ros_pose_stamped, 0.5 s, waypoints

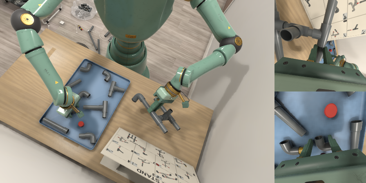R 568 -267 17, 2 1 -100, 90 -43 1, 50. L 582 112 158, 51 -50 -70, 24 -70 68, 20. Base. Camera 802 -47 921, -37 11 -92, -3 99 12
right_pose: {position: {x: 0.5684, y: -0.2672, z: 0.0167}, orientation: {x: 0.846, y: 0.532, z: 0.010, w: 0.002}}
right_gripper: {position: 0.0503}
left_pose: {position: {x: 0.5819, y: 0.1117, z: 0.1582}, orientation: {x: 0.897, y: 0.209, z: 0.206, w: 0.329}}
left_gripper: {position: 0.0199}
base: {forward: 0.0000, left: 0.0000, turn_left: 0.000}

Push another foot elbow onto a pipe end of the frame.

right_pose: {position: {x: 0.5686, y: -0.2670, z: 0.0172}, orientation: {x: 0.846, y: 0.532, z: 0.011, w: 0.002}}
right_gripper: {position: 0.0000}
left_pose: {position: {x: 0.5817, y: 0.1118, z: 0.1586}, orientation: {x: 0.898, y: 0.209, z: 0.207, w: 0.328}}
left_gripper: {position: 0.0000}
